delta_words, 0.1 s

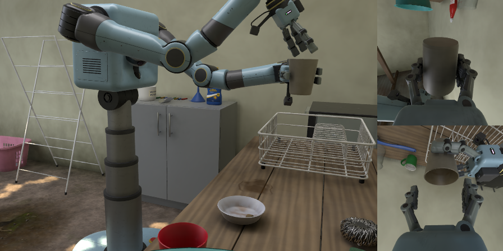R 334 -20 901, 56 83 -3, 3 1 100, 94. L 327 48 891, -6 1 -100, 100 1 -6, 71. Camera 348, 0 21 98, 100 0 0

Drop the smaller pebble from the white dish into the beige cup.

R left 19 up 15 near 24 tipnear 4 ccw 4 tipright 3 L right 0 tipaway 0 close 1
